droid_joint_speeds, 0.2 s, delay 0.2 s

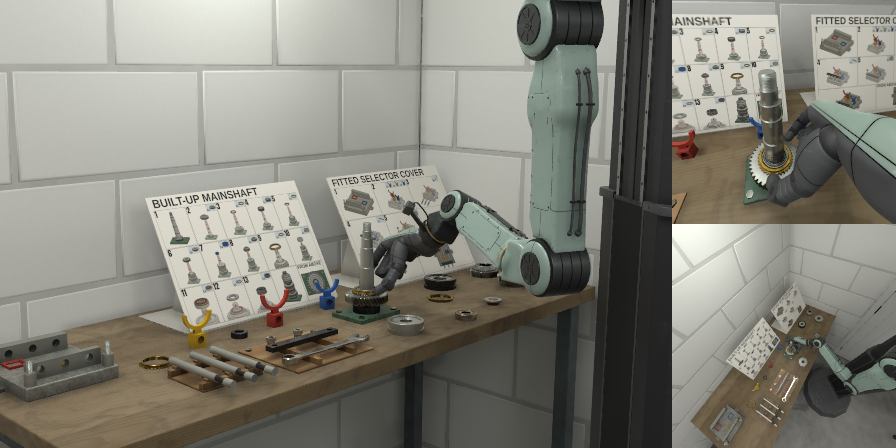R joints 77 -8 112 28 -63 12, 315 -411 887, 57 9 -82, 16 -99 0, 43, tips 20 14 143, 20 99 145, 8 53 80, -14 50 72. Torso joints 710. Base. Camera 667 1478 1362, -14 -97 -17, -99 14 0

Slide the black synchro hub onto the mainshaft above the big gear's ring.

[0.61, 0.34, -0.16, 0.36, -0.49, -0.46, 0.44, 0.001, -0.028, -0.001, -0.002, 0.026, 0.000, 0.000, 0.002, 0.005, 0.000, 0.000, 0.000, 0.000, 0.000, 0.000, 0.00]
